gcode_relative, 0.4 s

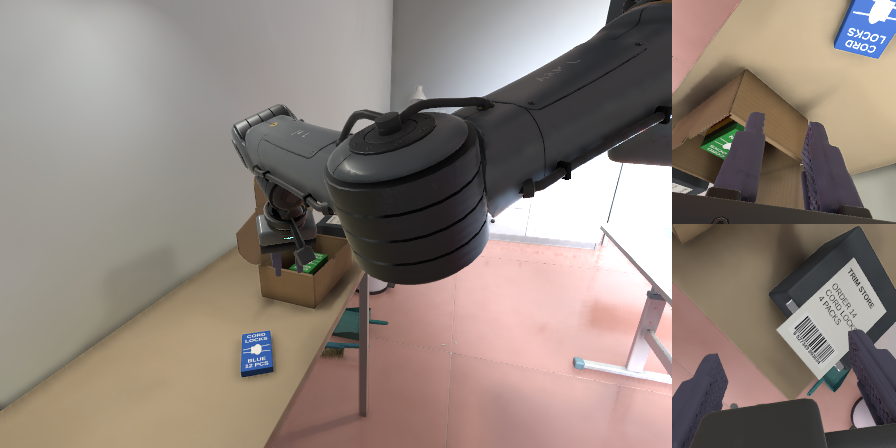R 626 -164 138, 41 16 -90, 90 -22 37, 94. L 541 288 162, 32 -31 -90, 66 75 -3, 30. Base. Camera 107 744 478, 54 -77 -35, -82 -57 -2

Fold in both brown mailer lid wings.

M100 (base) 5.0 -14.2 7.0
